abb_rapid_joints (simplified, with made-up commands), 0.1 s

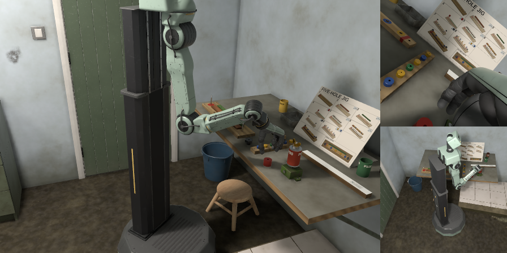R joints -4 2 118 31 -95 -46, 493 145 93, 1 3 -100, 50 86 3, 53, tips 19 20 149, 31 92 150, 8 93 150, -13 48 79. Torso joints 693. Base. Camera 936 -1196 854, -50 75 -43, 83 56 2
MoveAbsJ [-3.7,1.9,118.0,31.4,-95.2,-46.2], v10, fine, tool0;
g_MoveTo 53.4;
Set_thumb [19.5,20.0,148.6];
Set_index [30.9,92.4,150.4];
Set_middle [8.1,92.6,150.1];
Set_ring [-13.4,48.4,79.2];
Set_torso [692.8];
Set_base [0.0,0.0,0.0];

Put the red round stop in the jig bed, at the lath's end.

MoveAbsJ [-3.7,1.6,118.0,31.2,-94.7,-46.4], v30, fine, tool0;
g_MoveTo 53.6;
Set_thumb [19.5,19.8,148.6];
Set_index [30.9,92.5,150.4];
Set_middle [8.1,92.7,150.1];
Set_ring [-13.5,49.0,78.6];
Set_base [-0.2,0.0,0.0];
